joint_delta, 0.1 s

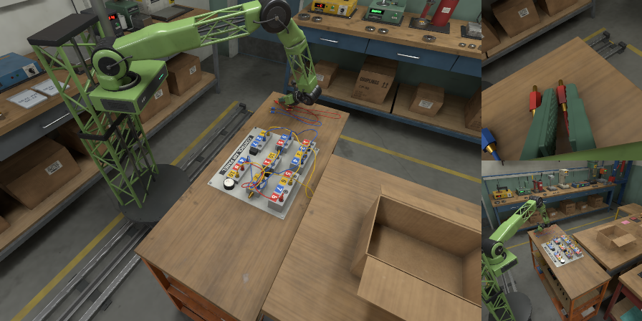R joints -17 74 81 49 71 22, 782 401 10, -62 55 -55, 66 75 0, 13. Torso joints 816. Base. Camera 768 -945 883, -12 67 -73, 99 17 0

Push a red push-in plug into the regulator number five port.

R500493506499497501487 B500500500
